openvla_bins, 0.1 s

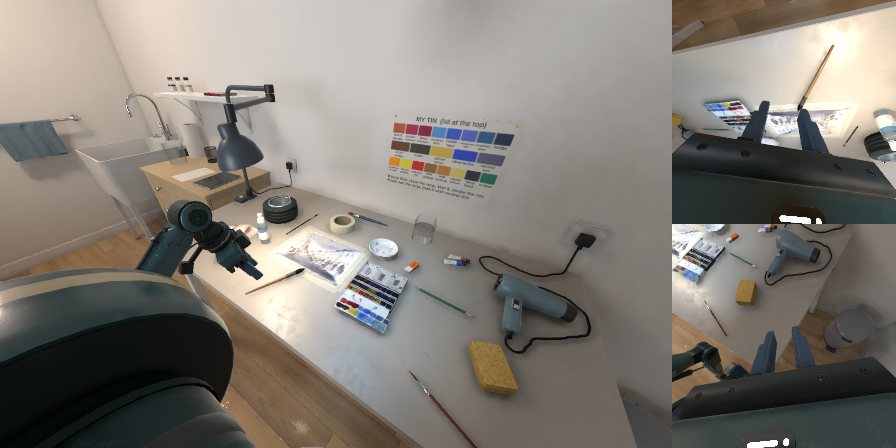R 502 273 172, -2 20 98, 99 -12 4, 23. L -213 117 585, 36 64 68, -53 -46 72, 40. Base. Head 35 33. Camera 565, 0 -84 -55

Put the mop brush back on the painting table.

done
